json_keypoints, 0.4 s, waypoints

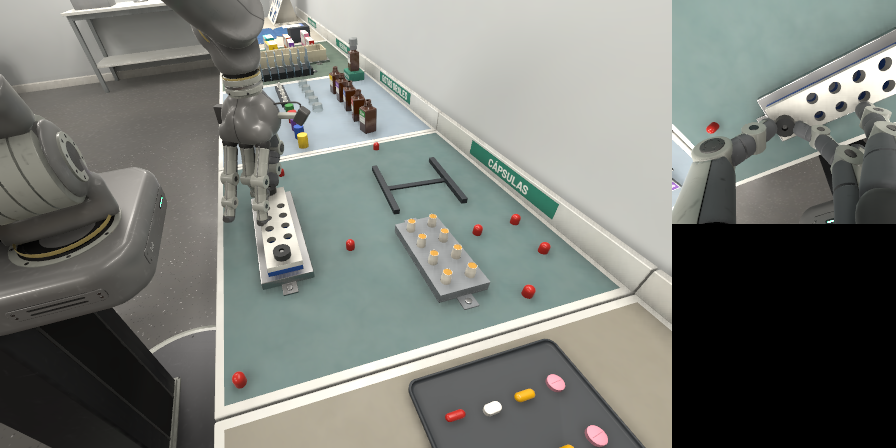R 364 88 61, 1 0 -100, -52 -85 0, 19, tips 0 -21 174, 30 96 176, 0 21 177, -30 103 173. Base. Camera 361 -472 407, 18 74 -65, 96 -28 -6
{"arm": {"points": [363.7, 88.0, 180.6, 374.7, 104.6, 60.7, 354.2, 71.3, 60.6], "thumb": [0.0, -20.9, 174.3], "index": [30.3, 95.6, 176.0], "middle": [0.0, 21.4, 177.5], "ring": [-30.3, 103.0, 173.4]}, "base": [0.0, 0.0, 0.000]}

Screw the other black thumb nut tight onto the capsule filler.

{"arm": {"points": [364.6, 88.4, 180.3, 372.0, 100.0, 60.2, 356.7, 76.0, 60.3], "thumb": [0.0, -22.0, 174.4], "index": [30.3, 95.7, 175.8], "middle": [0.0, 21.5, 178.5], "ring": [-30.3, 103.9, 173.4]}}
